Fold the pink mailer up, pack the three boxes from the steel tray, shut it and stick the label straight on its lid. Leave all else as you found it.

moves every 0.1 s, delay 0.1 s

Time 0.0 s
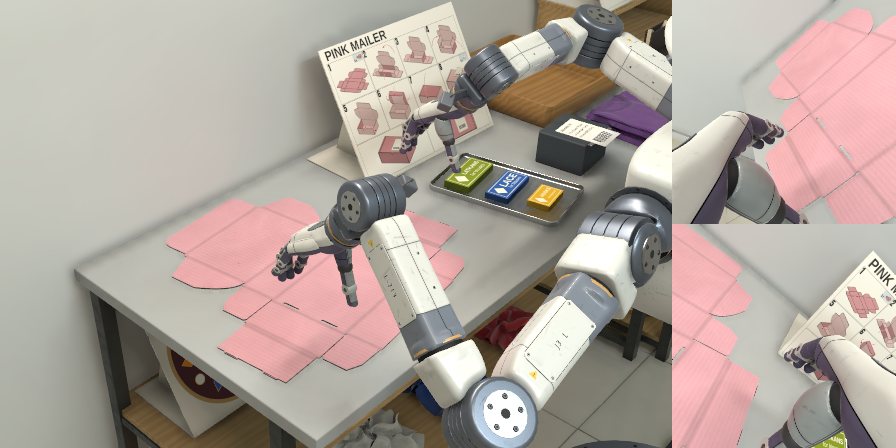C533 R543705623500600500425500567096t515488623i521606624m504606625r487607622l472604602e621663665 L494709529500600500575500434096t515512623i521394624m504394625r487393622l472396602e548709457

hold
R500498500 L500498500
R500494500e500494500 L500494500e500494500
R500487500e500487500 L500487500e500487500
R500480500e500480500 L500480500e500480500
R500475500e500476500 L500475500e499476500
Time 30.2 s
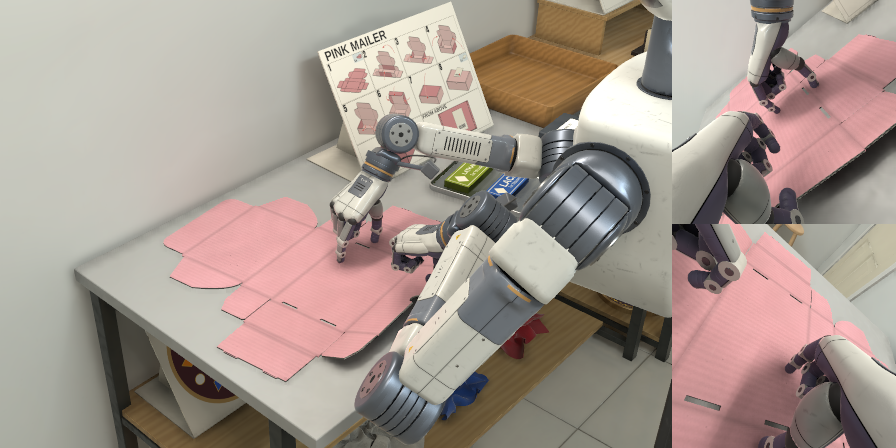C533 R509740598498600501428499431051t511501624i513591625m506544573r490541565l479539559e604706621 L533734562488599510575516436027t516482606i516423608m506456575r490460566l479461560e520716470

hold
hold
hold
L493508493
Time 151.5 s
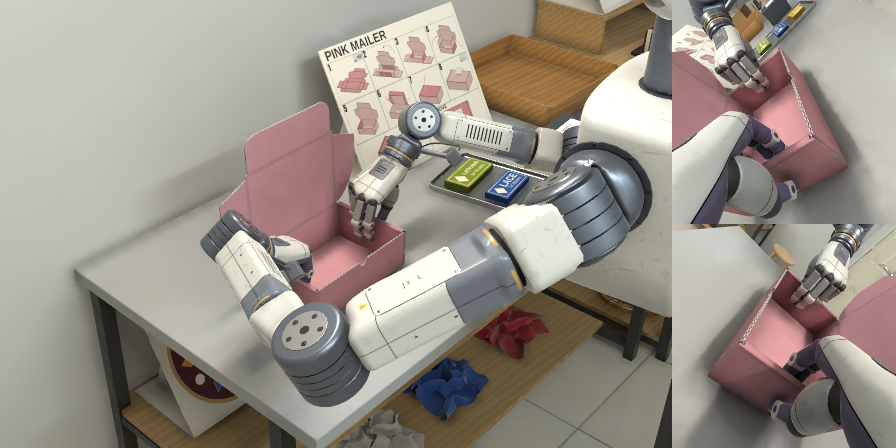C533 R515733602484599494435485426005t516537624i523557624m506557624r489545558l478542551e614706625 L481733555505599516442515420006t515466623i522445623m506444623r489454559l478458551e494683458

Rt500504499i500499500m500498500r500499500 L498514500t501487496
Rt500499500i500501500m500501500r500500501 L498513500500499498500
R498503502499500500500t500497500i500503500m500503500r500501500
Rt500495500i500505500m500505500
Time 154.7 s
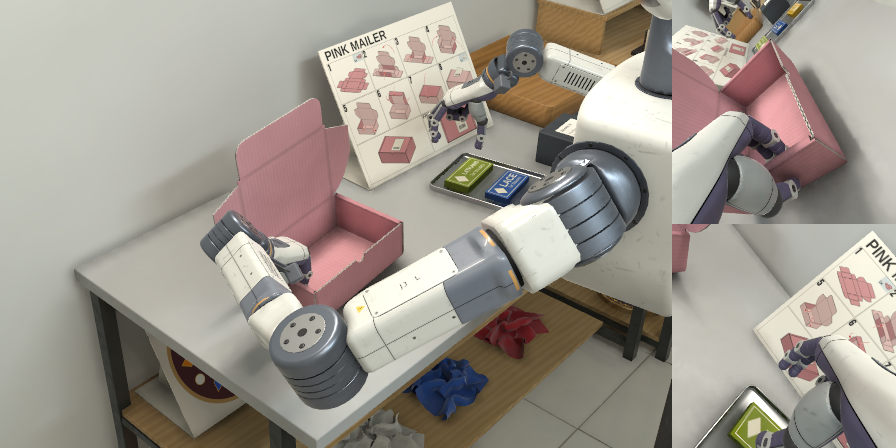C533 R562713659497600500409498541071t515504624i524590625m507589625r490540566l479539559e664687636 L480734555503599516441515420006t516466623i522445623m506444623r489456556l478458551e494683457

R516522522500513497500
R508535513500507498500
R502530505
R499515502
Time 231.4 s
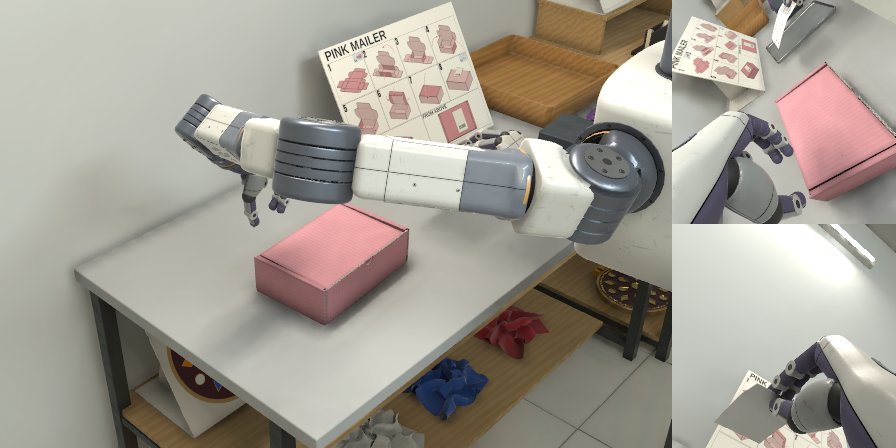C533 R555701615425525560480403516000t515539624i525550626m506551625r490543556l478542551e669715623 L470700566499600501440500420040t515481624i523426625m506426625r490460567l479461560e494630483

R453500466
R454500467
R453500466i498494498m500497499e450517471
R454500466e450512472
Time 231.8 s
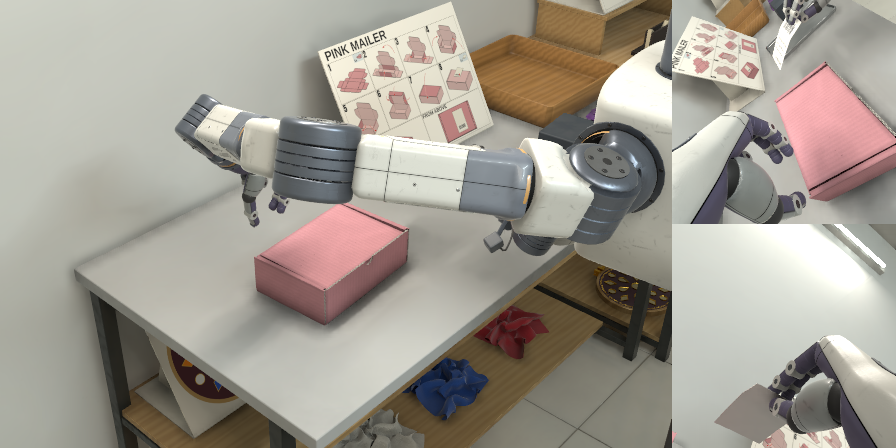C533 R537701602424526560480403516000t515539624i524550626m506551625r490543556l478542551e650725610 L470700566499600501440500420040t515481624i523426625m506426625r490460567l479461560e494630483

R454499466e450509471
R454499466e452505470
R454499466e452501469
R456500468e456497471
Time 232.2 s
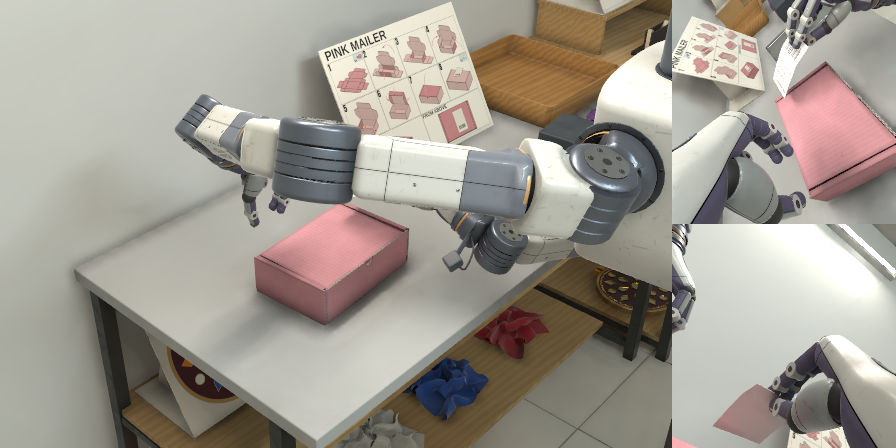C533 R518701588424525560480403516000t515539624i524550625m506552625r490543556l478542551e630727598 L470700566499600501440500420040t515481624i523426625m506426625r490460567l479461560e494630483

R461503471e460494477
R471509478e467492490
R484516489e481494501
R495517497e494497504 L501500500
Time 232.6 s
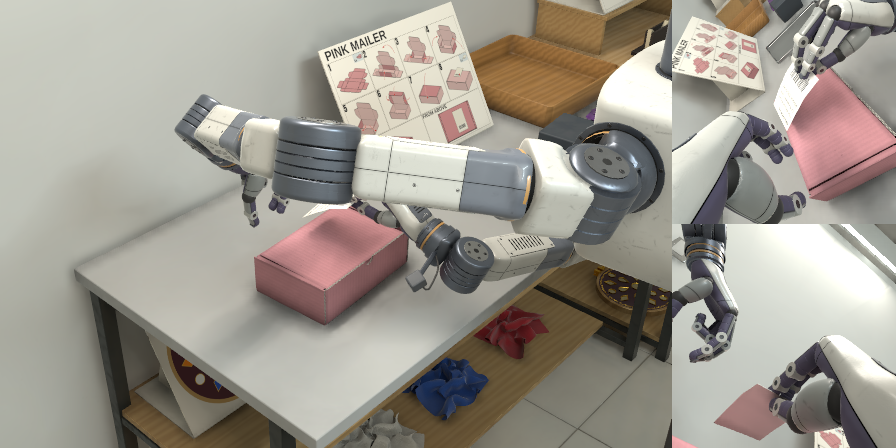C533 R506704579424525560480403516000t515539624i524550625m506552625r490543556l478542551e617725593 L470700566499600501440500420040t515481624i523426625m506426625r490460567l479461560e494630483

R500510500
hold
hold
hold
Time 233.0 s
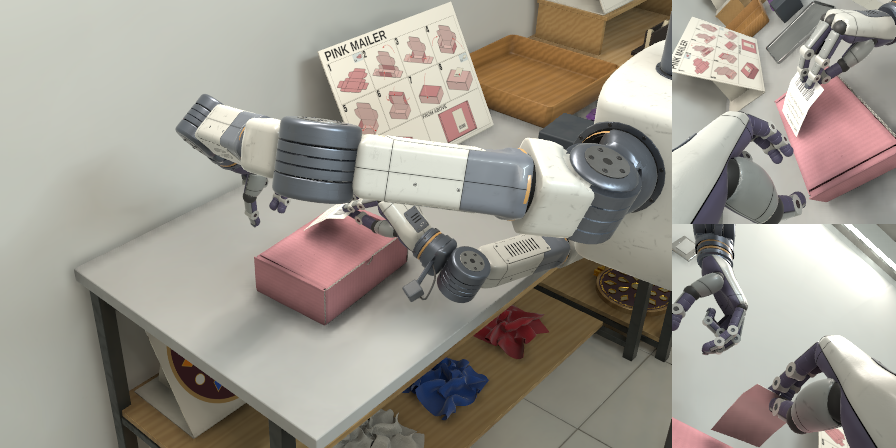C533 R506706579424526560480403516000t515539624i524550625m506552625r490543556l478542551e617725593 L470700566499600501440500420040t515481624i523426625m506426625r490460567l479461560e494630482

R498503501496502503500e493498499
R497506502493505506500e486495498 L502501502
R497508501494504505500e486494500 L513507514
R499509501e492495503 L525513527
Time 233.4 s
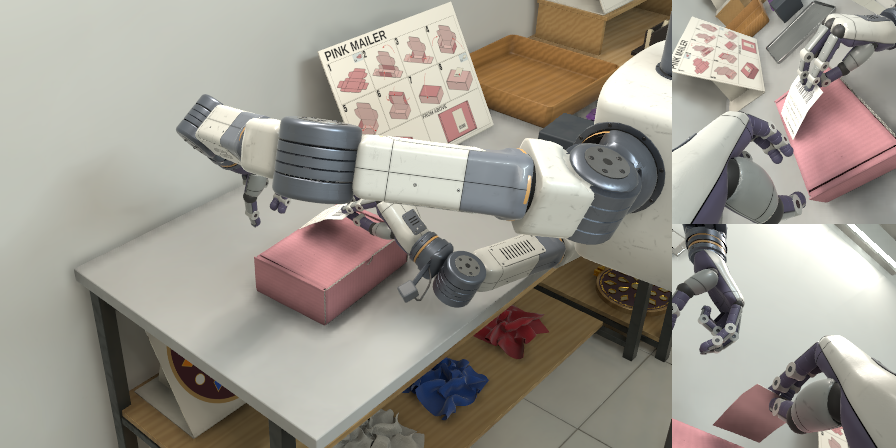C533 R505708580425525562486404523000t515539624i524550625m506552625r490543556l478542551e613723593 L472701568499600501440500420040t515481624i523426625m506426625r490460567l479461560e494630483

R501510500e496497505 L534517535
R503510500e497498505 L536518537
R504511497e497499504 L536518536
R505512496e498498504 L533518534
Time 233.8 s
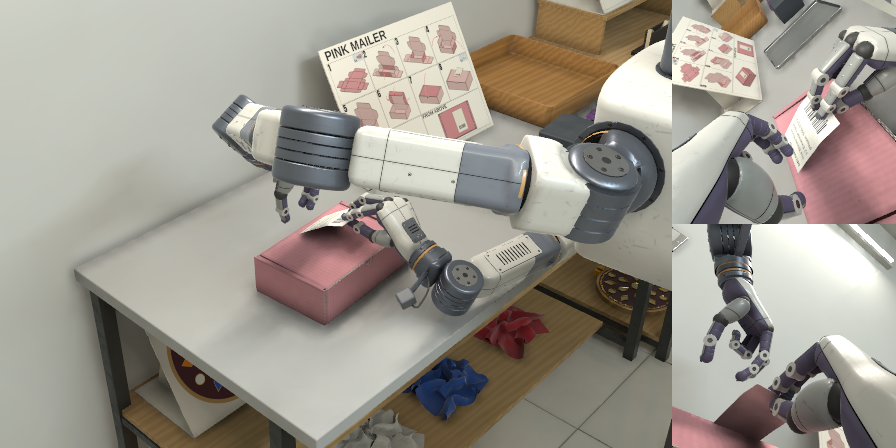C533 R506712579425526561486404523000t515539624i524550625m506552625r490543556l478542551e612722595 L485708582499600501440500420040t515481624i523426625m506426625r490460567l479461560e494631493

R506513494e497497505 L526520526
R507512494e496497505 L517523517
R505509496e496498504 L508525507
L502525502
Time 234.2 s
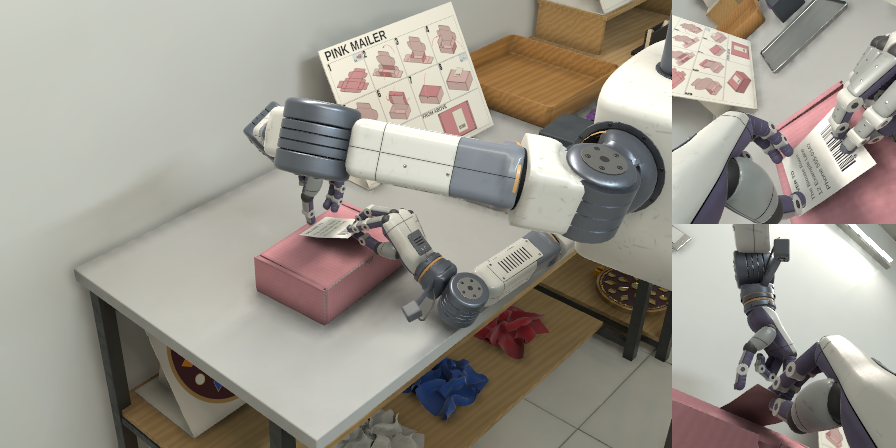C533 R509717577425526561486404523000t515539624i524550625m506552625r490543556l478542551e611721597 L493717590499600501440500420040t515481624i523426625m506426625r490460567l479461560e494634501

L499522500
L500518500
L501514500
L500516499
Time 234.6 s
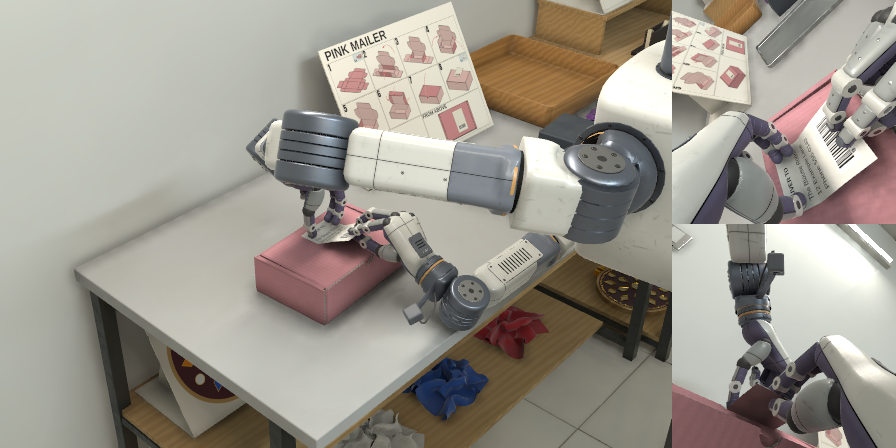C533 R509717577425526561486404523000t516539624i524549625m506552626r490543556l478542551e610721597 L493722590498600501440500420040t515482624i523426625m506427625r490460567l479461560e493637502

Lt500498500
L499516498
Lt499497500m500498501
Lt499496500
Li500499501
Lt499495500m501497501
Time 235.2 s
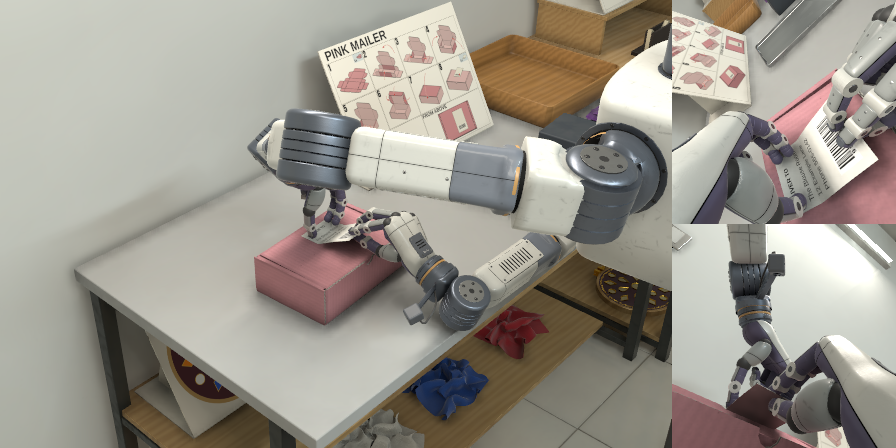C533 R509717577425526562486404523000t516539624i524549625m506552626r490543556l478542551e610721597 L493722590498600501440500420041t515483624i524427625m506427625r490460567l479461560e493637503

hold
Ri498496498m499495497 Lt499494500i500498500
hold
R498501501
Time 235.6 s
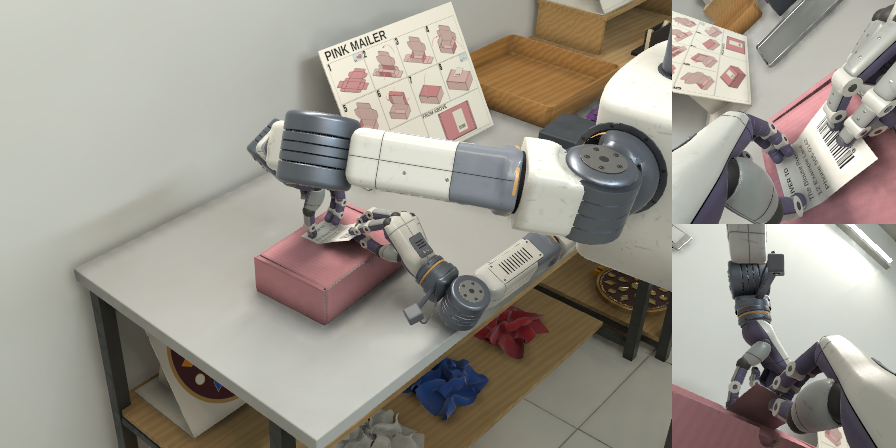C533 R509717577425526562486404523000t515539624i524549625m506551625r490543556l478542551e610721597 L493722590498600501441500420041t516482624i524426625m507426625r490460567l479461560e493637502

Lt499494500m500498501
Li500499501
Lt498494500
R498502501 L500516499500501499500
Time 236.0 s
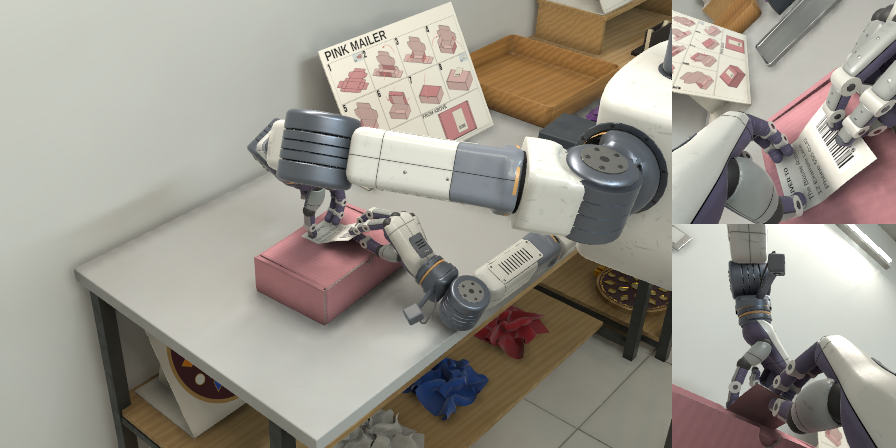C533 R509717577425525561486404523000t515539624i523549625m506551625r490543556l478542551e610721597 L493722590498600501440500420041t515482625i524426625m507426625r490460567l479461560e493637502

Lm499498501
Lt498493499
R498501502
Rt501506498i499497499m500497499
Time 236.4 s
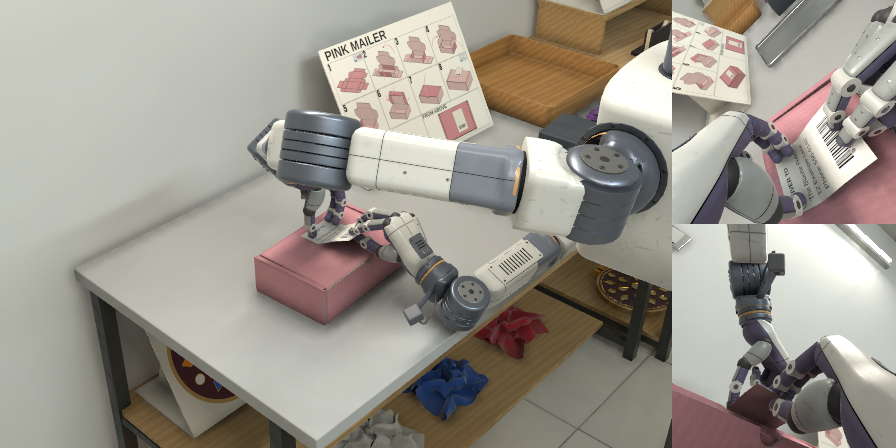C533 R509717577425525561486404523000t515539624i523549625m506551625r490543556l478542551e610721597 L493722590498600502440500420041t515482625i523426626m506426625r490460567l479461560e493637502

Rt500502500i500499500m500499500
Rt500499500i500501500m500501500 Lt498492499
Rt500497500i500503500m500503500
Rt500495500i500507500m500507500 Li501498500m500499501
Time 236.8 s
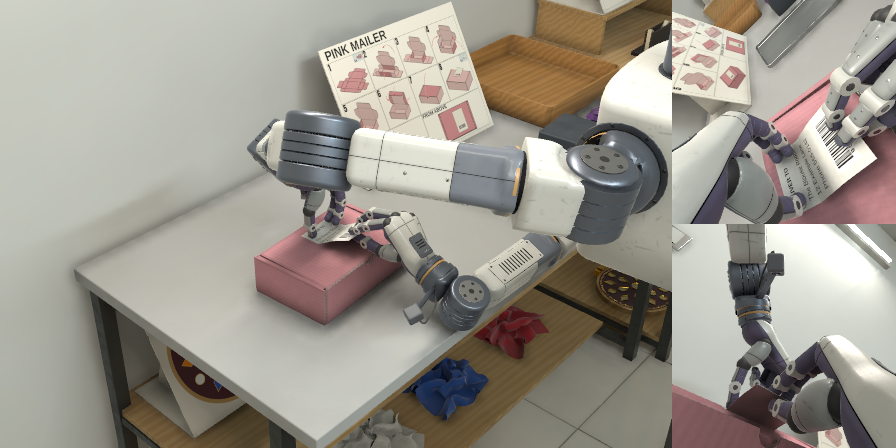C533 R509717577425525561486404523000t515537625i523551625m506553625r490543556l478542551e610721597 L493722590498600502440500420041t515482624i523426626m506425625r490460567l479461560e493638502

Rt500488500i500516501m500512500r500499502l500500503 Lt498491499
Rt500487499i500512500r500498506l501498505
Rt500489499r500499504l500499503 Li501499500m501499501
Rr500499506l501498504
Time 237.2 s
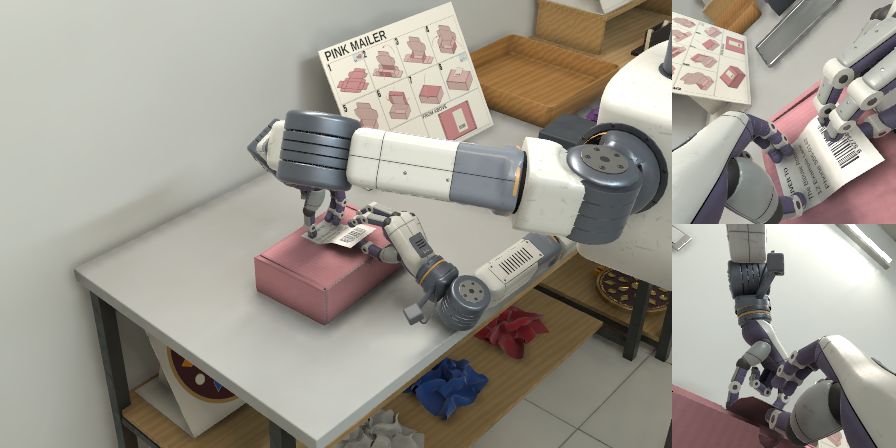C533 R509717577425525561486404523024t515525624i523564625m506564625r490541560l478540555e610721597 L493722590498600502440500420040t515481624i524426625m506425625r490460567l479461560e493637502

Rr500499505
R499503500l501499503
R503503497t501497501l500500502
R507502494t501498501r500500501 Li500499500
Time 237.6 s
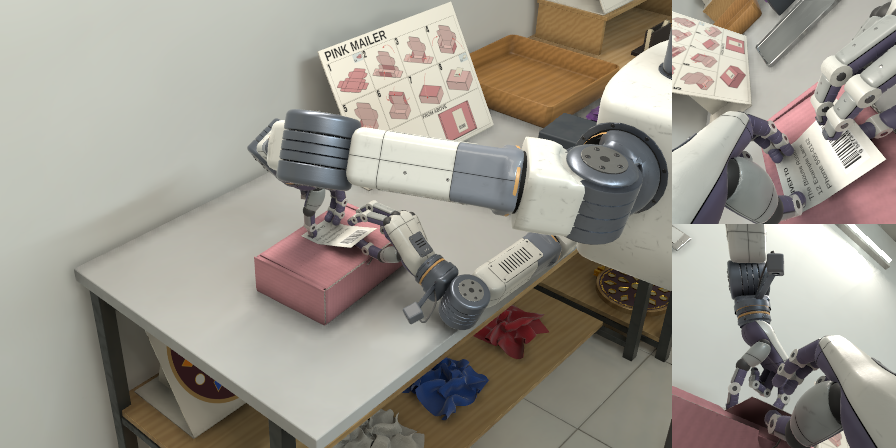C533 R509717577425525562487404523025t515525624i523565625m506565625r490540565l479539559e611721597 L493722590498600502440500420040t515481624i524426625m507425625r490460567l479461560e493637502

R509502491 Lt498491499m500499501
R510503490t499500500
R512503488 Lt497491499
R513503486t498498499i500503500m501503500 Li499500501
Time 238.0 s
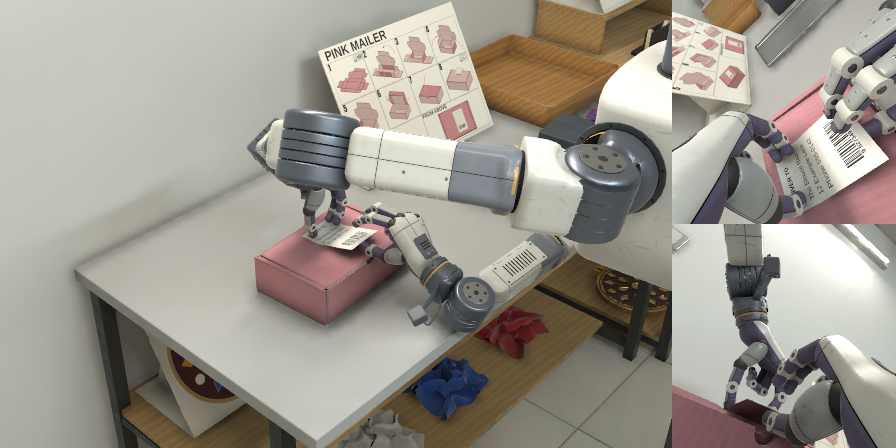C533 R512717576426525562487404523025t517525625i523565625m506565625r490540566l479539559e612722596 L493722590498600501440500420039t517480624i525425625m507426625r490460567l479461560e493637502

R515502484 Lm499499502
R517502482e507504495 Lt495494500m499499502
R520501480t498497498 Lt495497500
R519500481 L496516498t494501500
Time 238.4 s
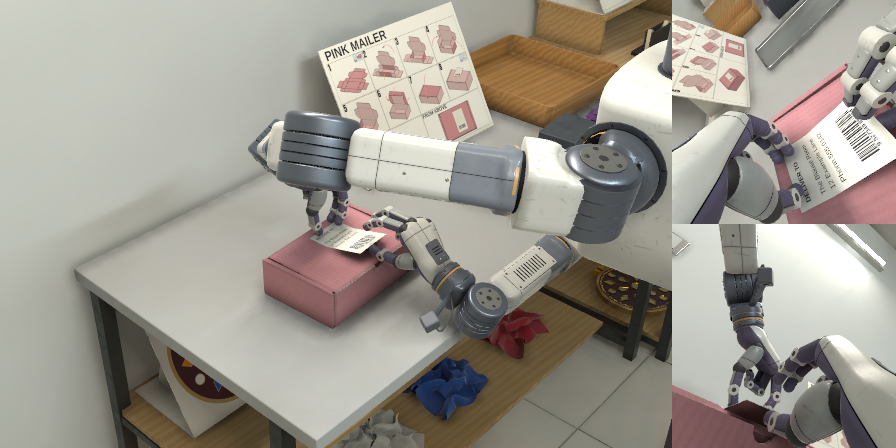C533 R518717570425525562487404523029t515524624i523568625m507568625r490540566l479539559e615723595 L494722590499600502440501420031t517472624i524426626m506426626r490460567l479461560e493638502

R511500490t499501500 Lt494504501i499500500
Rt501503501 Lt494505501i499500500
Lt494507501
R497502502t501502500 Lt494509501
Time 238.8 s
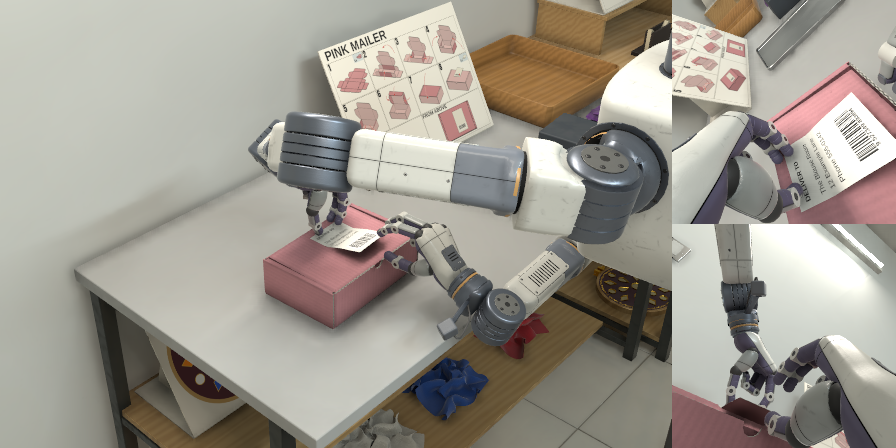C533 R521717567425525561486404523028t515525624i523568625m507568625r490540566l479539559e617724594 L494722590499600502440501420031t516472624i523426626m506426626r490460567l479461560e493638502

Lt494510501
Rt500501500 Lt493512501
Lt493513501m500497500
R495503502 Lt493514501i500499500
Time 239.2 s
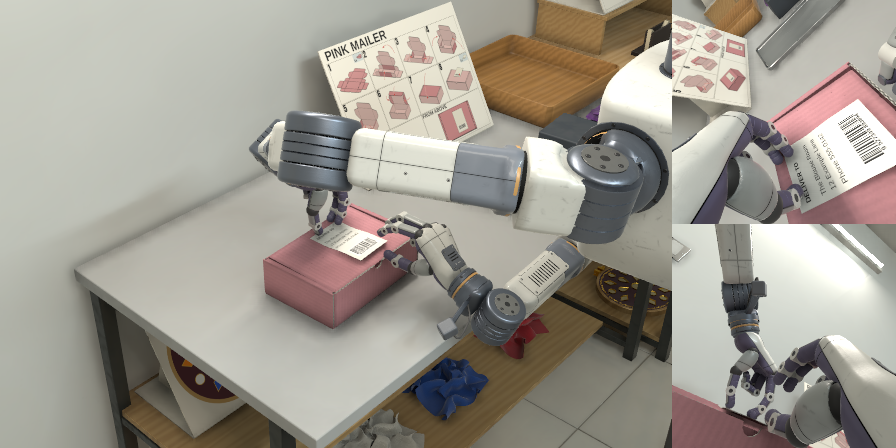C533 R521717568425525561486404523026t515526624i523568625m507568625r490540566l479539559e617724594 L494722591499600502440501420031t516473623i523427625m506427625r490460567l479461560e493638502

R494503502 Lt493515501
R495503502 Lt493516501i500498500
Lt493518501
Lt493519501
Lt493520501i500497501m501498501
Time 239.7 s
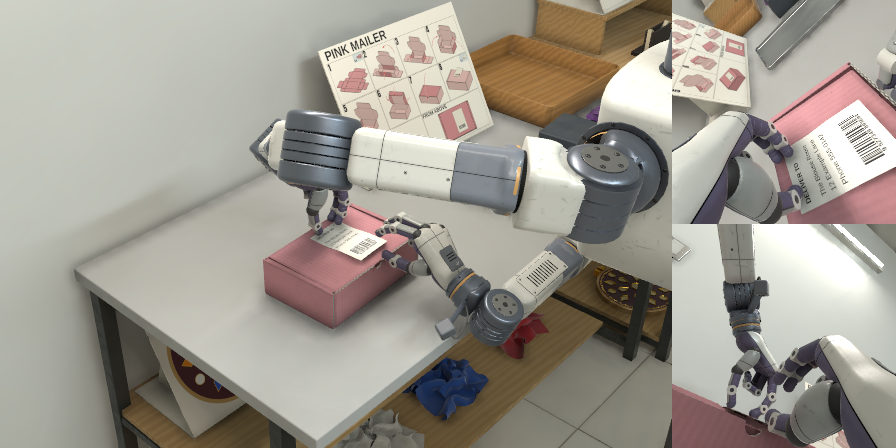C533 R521717568425525561486404523026t515526624i523568625m507568625r490540566l479539559e616724594 L494722591499600502440501420033t515475623i523427625m506426625r490460567l479461560e493638503

Rt500497500i500502500m500503500 Lt493522501i500495501m501496501
R505493507t500487500i500513500m500513500 L495508497t493523501m501495501
R517481516 L495496497t494522500i500494501
R527472523e520500530 L504493492t496518499
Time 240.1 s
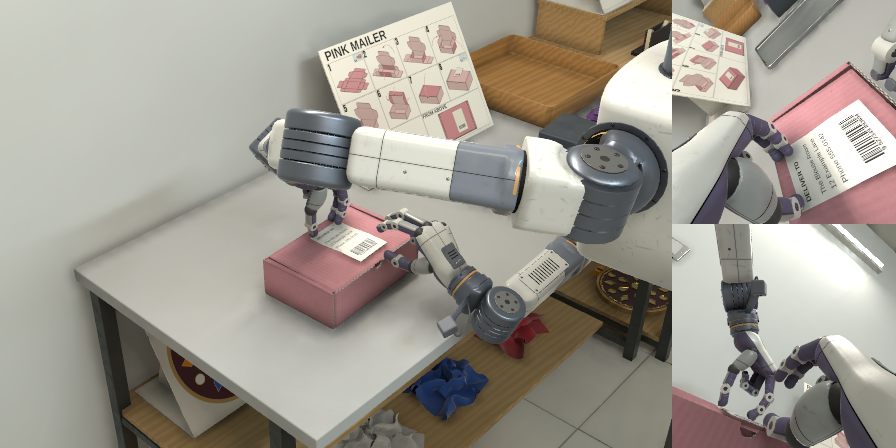C533 R523714570425526561486404523047t515516624i523578625m507578626r490540566l479539559e619725597 L493721590499600501440500420057t509494625i523423626m507421626r490460567l479461560e493637502

R531470523e521498531 L517493486500501500500t503496500m499500500
R525477516e515497521 L527496480500502500500t506486500i500502499m499502499
R513488508 L528499479t505486500m500503499
L520508484t503491500
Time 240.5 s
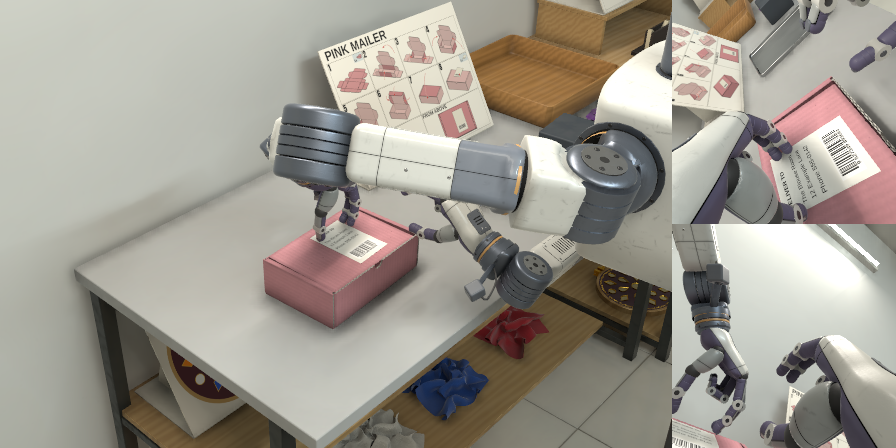C533 R533705577425526561486404524052t515513624i523581625m507581625r490540566l479539559e625724606 L502719584498600501439500421048t514486624i523423625m506423625r490460567l479461560e493632496

L510519491i500501500m500501500
L503519497500501500500
L501513499500501500500t501500500
L500506499t500494500i500503500m500503500r500500499l500500499
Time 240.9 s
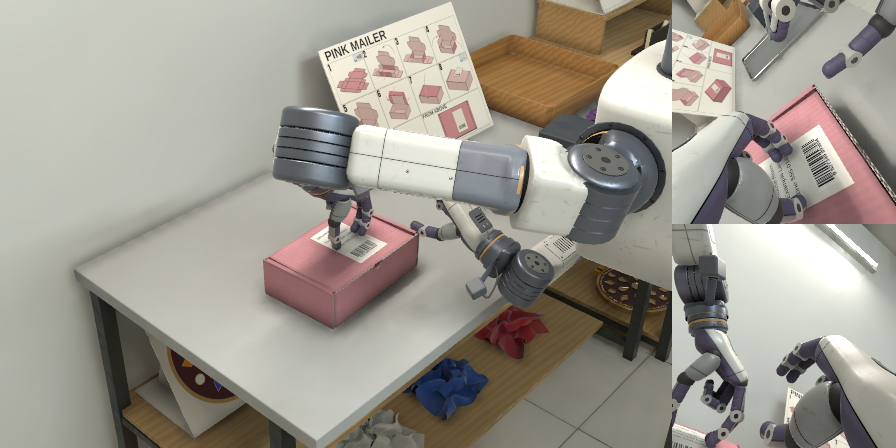C533 R533704577425526561486404523052t515513624i523581625m507581625r490540566l479539559e625724606 L504722582498600502438500421045t515484624i523425625m506425625r490460567l479461560e493633495

L500495498t501486498i500505499m500505499r500500497l501500497
L509492490t502482497i500507499m500507498
L523492480t500503501i501498501m500497501r500500499l501500500e500496475
L526503478t499510502i501495501r500500502l500500502e499507477
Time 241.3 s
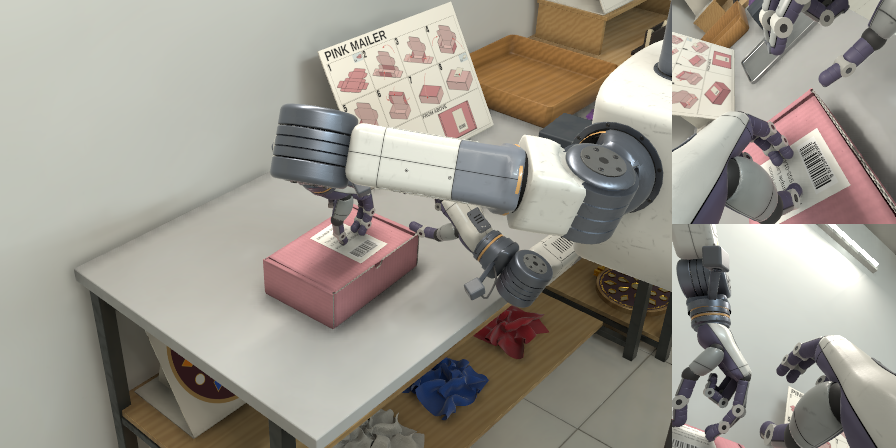C533 R532705577425526561486404524052t515513624i523581625m507581625r490540566l479539559e625724606 L508720578499600501438500422028t516472623i523429625m506429624r490460564l479461558e493631490

L515515487e498515489
R499501500 L503519497e498513500
Le498509500
L499498499
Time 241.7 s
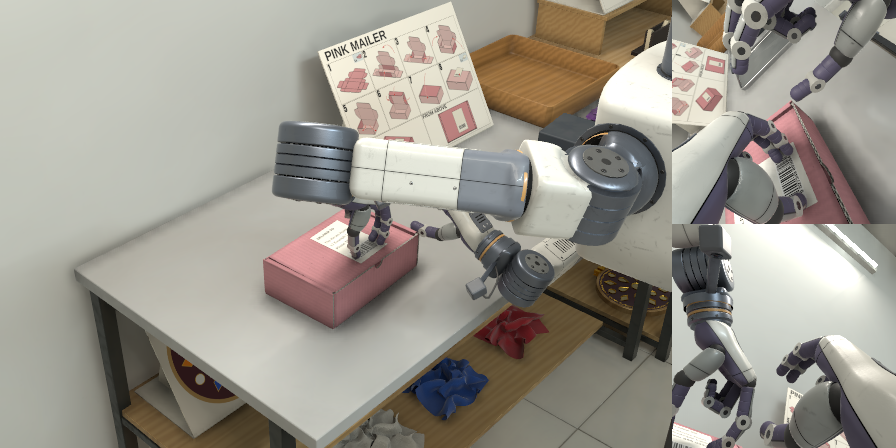C533 R533704577425526561486404523052t515513624i523581625m507581625r490540566l479539559e625724606 L512722575498600501438500421043t515483624i524425625m506426625r490460566l479461559e493634488

L498480498t499501500i500497500m500496500
L493466494t500514500i500485500m500483500
L487461487t500515500i500485500m500485500
L480468478t500511500
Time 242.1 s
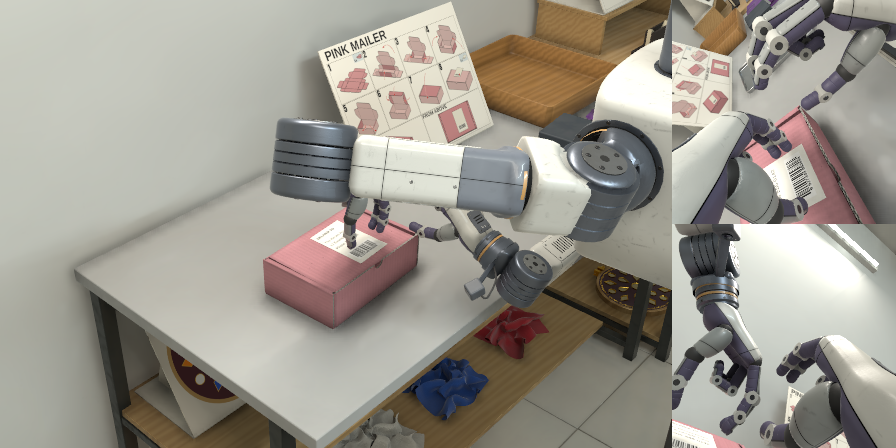C533 R532705577425526561486404524052t515513624i523581625m507581625r490540566l479539559e625723606 L510712573499600501438500421066t515493625i524412625m506411625r490460566l479461559e494630481

L472475472i500497500m500498500
L467479469
L467479468
L468479468
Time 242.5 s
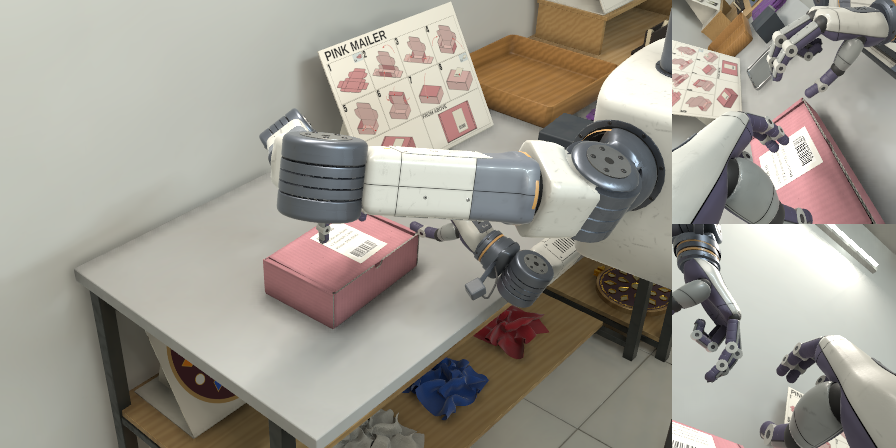C533 R532705577425526561486404523052t515513624i523581625m507581625r490540566l479539559e625723606 L498703561499600502438501421073t515497625i524409625m506409625r490460566l479461559e497629468

L469479468
L476485477
L488493489
hold
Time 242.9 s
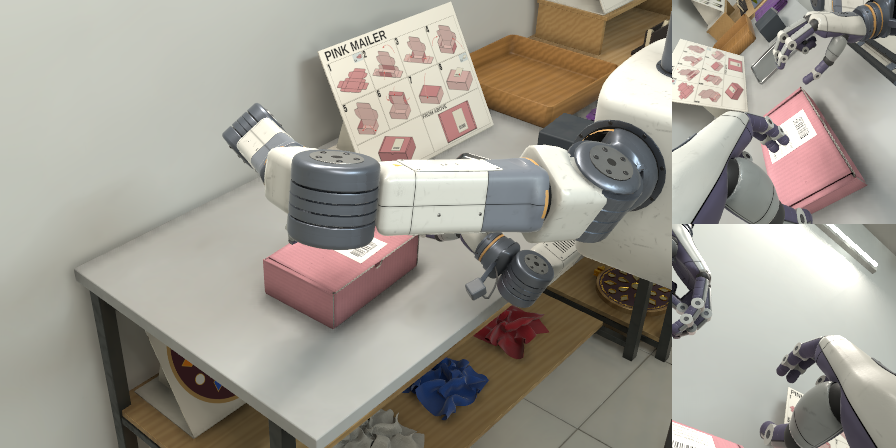C533 R532705577425526561486404523052t515513624i523581625m507581625r490540566l479539559e625723606 L489697552499600502438501422073t515497625i524409625m506409625r490460566l479461559e499630460

hold
hold
hold
hold
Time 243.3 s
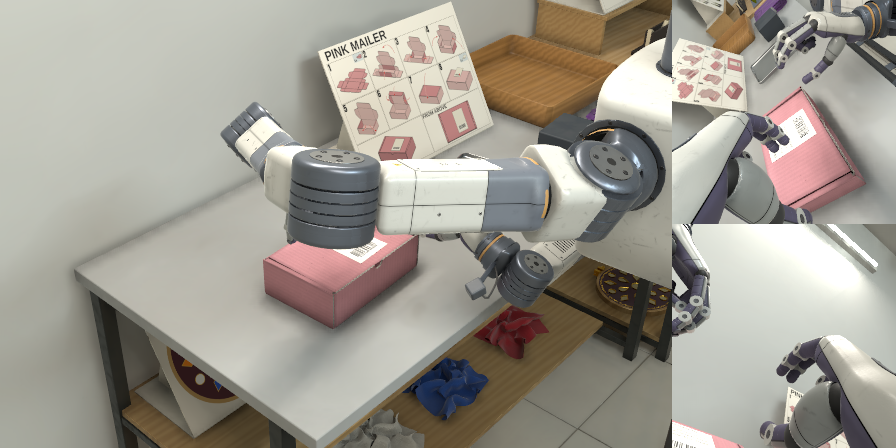C533 R532705577425526561486404523052t515513624i523581625m507581625r490540566l479539559e625723606 L489697552499600501438500422073t515497625i524409625m506409625r490460566l479461559e499630461

R501500499
R503499499
L500500500
R501499499
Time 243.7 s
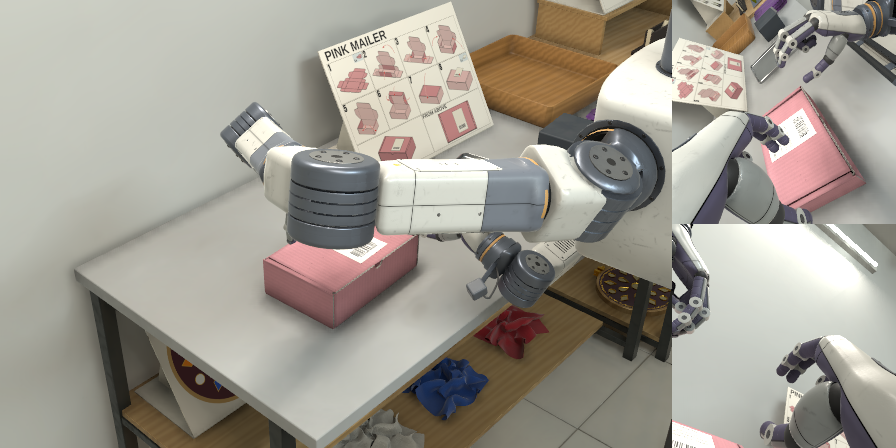C533 R533705577425526561486404524052t515513624i523581625m507581625r490540566l479539559e626723606 L489697552499600501438500422073t515497625i524409625m506409625r490460566l479461559e499630461

hold
hold
hold
hold
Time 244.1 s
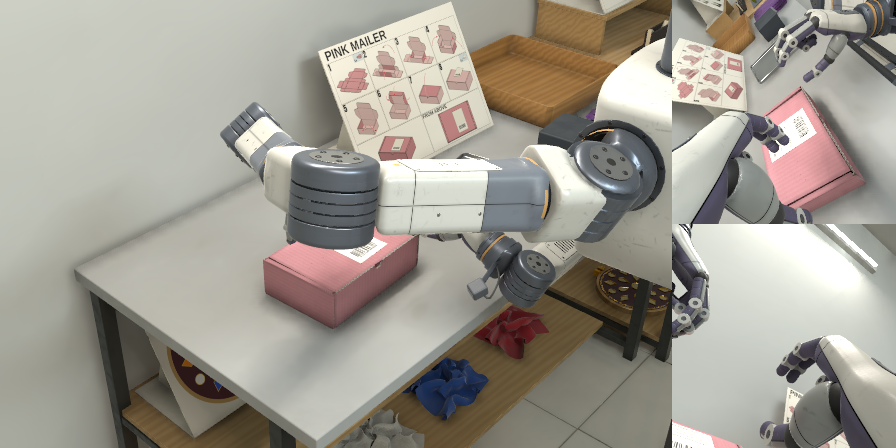C533 R533705577425526561486404523052t515513624i523581625m507581625r490540566l479539559e626723605 L489697552499600501438500422073t515497625i524409625m506409625r490460566l479461559e499630461

hold
hold
hold
hold
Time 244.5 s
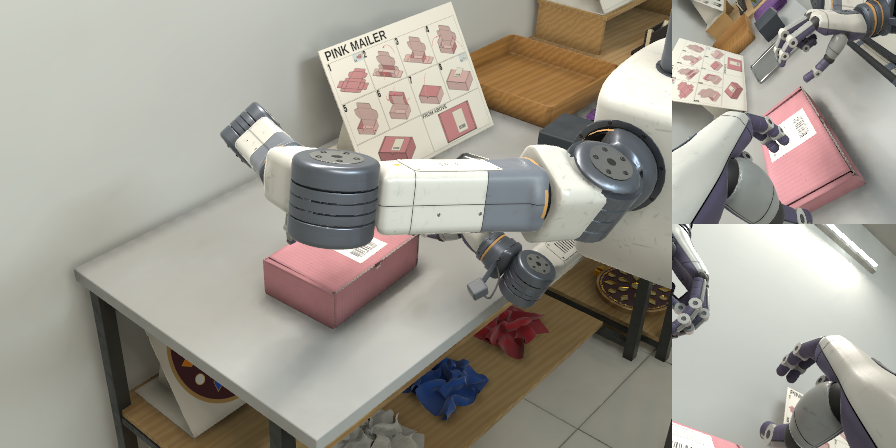C533 R533705577425526561486404523052t515513624i523581625m507581625r490540566l479539559e626723605 L489697552499600501438500422073t515497625i524409625m506409625r490460566l479461559e499630461

hold
hold
hold
hold
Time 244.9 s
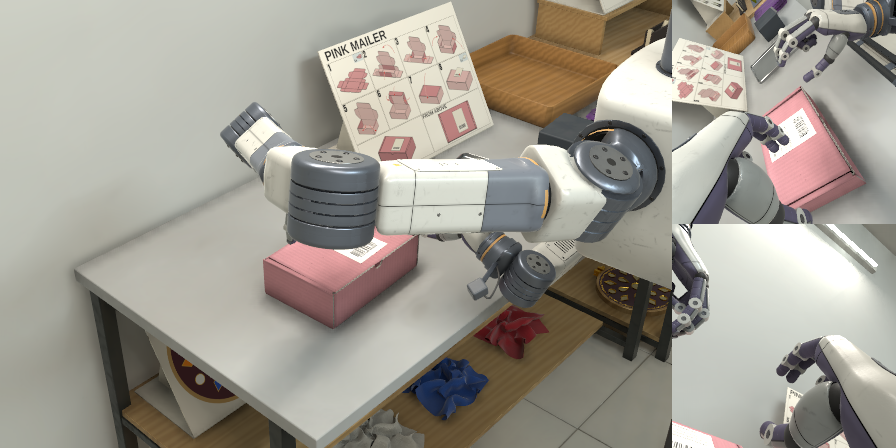C533 R533705577425526561486404523052t515513624i523581625m507581625r490540566l479539559e626723605 L489697552499600501438500422073t515497625i524409625m506409625r490460566l479461559e499630461

done
